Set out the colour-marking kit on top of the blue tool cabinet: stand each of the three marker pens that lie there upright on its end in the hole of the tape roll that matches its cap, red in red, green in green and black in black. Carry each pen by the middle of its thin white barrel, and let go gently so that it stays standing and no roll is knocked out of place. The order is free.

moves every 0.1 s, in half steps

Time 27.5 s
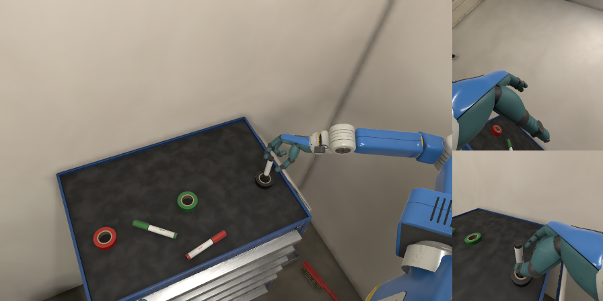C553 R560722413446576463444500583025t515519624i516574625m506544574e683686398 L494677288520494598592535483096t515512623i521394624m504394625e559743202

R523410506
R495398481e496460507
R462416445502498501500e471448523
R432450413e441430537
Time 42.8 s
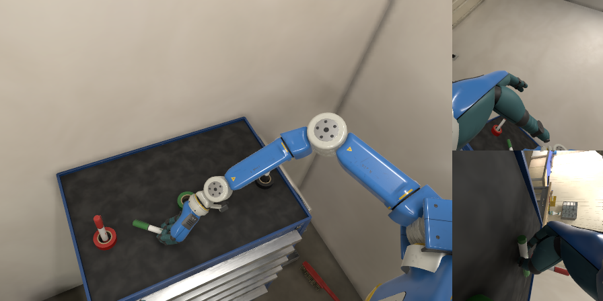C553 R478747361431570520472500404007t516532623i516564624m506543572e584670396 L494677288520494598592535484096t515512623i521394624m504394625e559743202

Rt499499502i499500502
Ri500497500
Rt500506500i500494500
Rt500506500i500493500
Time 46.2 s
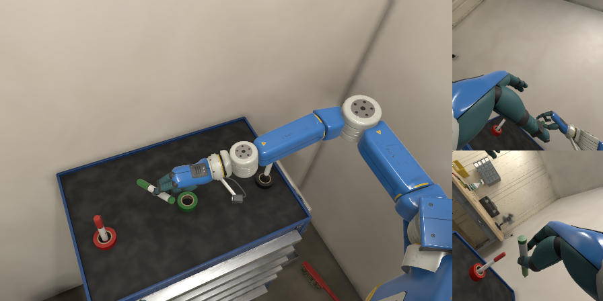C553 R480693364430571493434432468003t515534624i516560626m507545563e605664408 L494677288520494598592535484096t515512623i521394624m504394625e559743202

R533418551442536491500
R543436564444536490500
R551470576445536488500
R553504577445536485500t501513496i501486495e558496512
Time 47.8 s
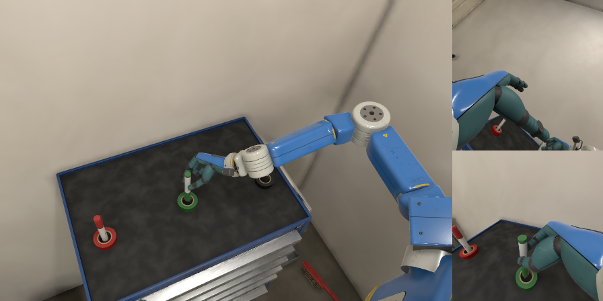C553 R496721387442572461444501583005t515533624i515560626m507545563e616674411 L494677288520494598592535484096t515512623i521394624m504394625e559743202

R501496498
hold
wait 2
R503502497502500501500
R503508497504500501500
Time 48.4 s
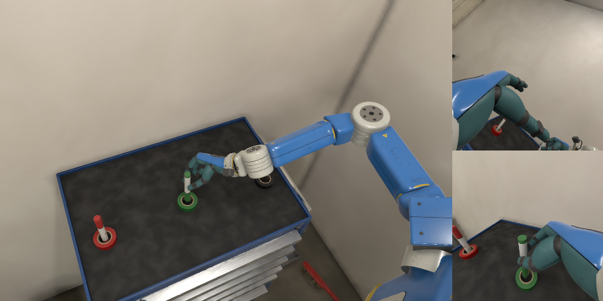C553 R495721387442572461444500583005t515533624i515560626m507545563e616674411 L494677288520494598592535484096t515512623i521394624m504394625e559743202

R501516496506500502500
R503520497507500504500
R503520497
R503518497
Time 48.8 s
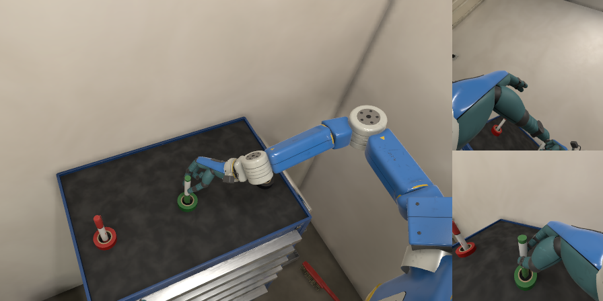C553 R495725387441572464444496583005t515533624i515560626m507545563e615677411 L494677288520494598592535484096t515512623i521394624m504394625e559743202

R501512498
R503508500
hold
hold
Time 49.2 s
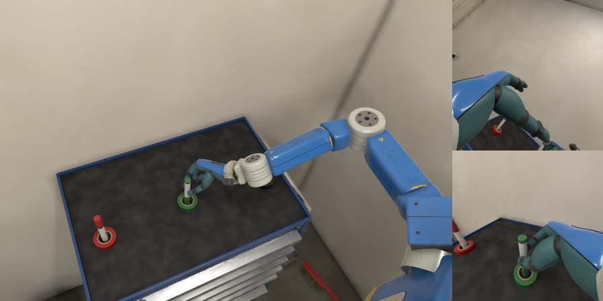C553 R495728387441572464444496583005t515533624i515560626m507545563e615679411 L494677288520494598592535484096t515512623i521394624m504394625e559743202

hold
Rt500504499i500496499
R501498498t501500500i500499500
Rt500498500i500502500
Rt500496500i500504500
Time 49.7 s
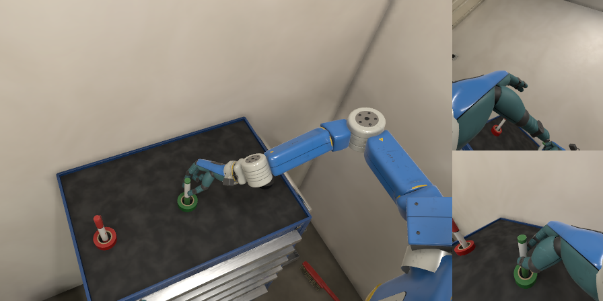C553 R495728387441572464444496583007t516531624i515562626m507545563e615679411 L494677288520494598592535484096t515512623i521394624m504394625e559743202

Rt500489500i500511499m500500502
Rt500487500i500513499m500497504
Rt500491500i500510500m500499504
Ri500504500m499500506
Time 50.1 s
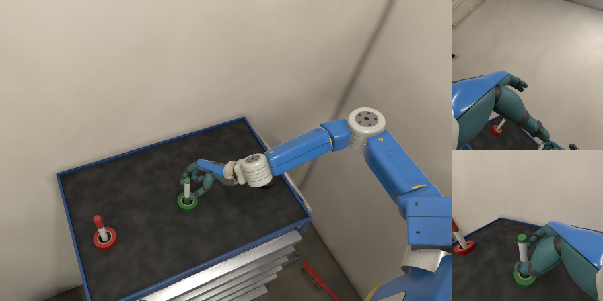C553 R495728387441572464444496583023t515520624i515574625m507543567e615679411 L494677288520494598592535484096t515512623i521394624m504394625e559743202

Rm499500506
Rm500500506
R507490504m500500504
R518478510m500500502
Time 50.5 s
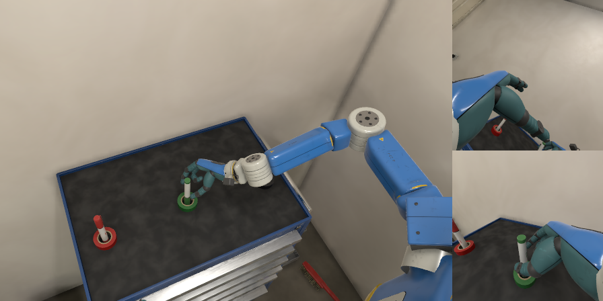C553 R496727387441572464444496583025t515519624i515574625m506544574e616679411 L494677288520494598592535484096t515512623i521394624m504394625e559743202

R534454518t500490500i500510500
R551430527e552442512 Le500500503
R562410535e568426509
R565400538
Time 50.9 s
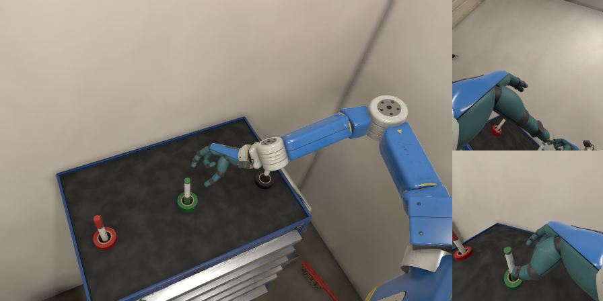C553 R506713393441572464444496583038t515510624i515584625m506544574e626669413 L494677288520494598592535484096t515512623i521394624m504394625e559743202

R561402533
R554406529
R542428522
R528448516
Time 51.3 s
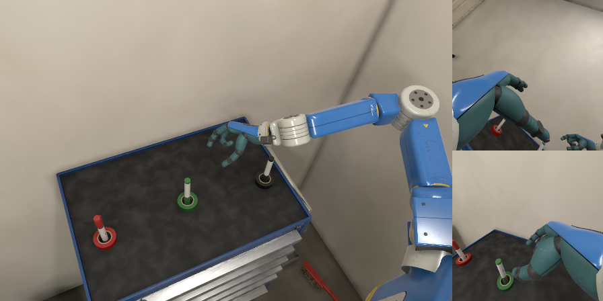C553 R515698398441572464444496583039t515509624i515584625m506544574e639657412 L494677288520494598592535484096t515512623i521394624m504394625e559744202

R516470508
R507486504
hold
hold
hold
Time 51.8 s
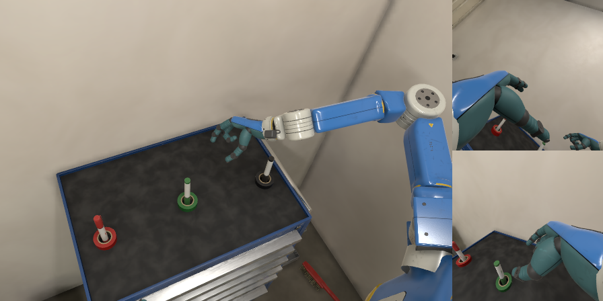C553 R517695400441572464444496583039t515509624i515584625m506544574e642655411 L494677288520494598592535484096t515512623i521394624m504394625e559744202

hold
hold
hold
R501498496
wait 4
